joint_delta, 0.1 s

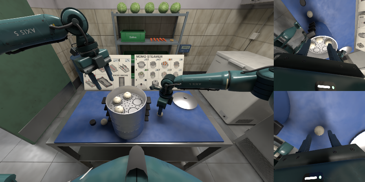R joints 96 34 -113 94 -86 69 -3, 478 -152 69, 0 0 -100, 88 -47 0, 56. L joints 114 42 -95 101 -64 88 110, 439 136 302, -1 -19 -98, 77 -63 12, 56. Torso joints 388. Base. Head 0 40. Camera 114 0 525, 77 0 -64, 0 -100 0

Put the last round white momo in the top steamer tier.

R500500500499500500500500 L483580480544502463626500 B500500500
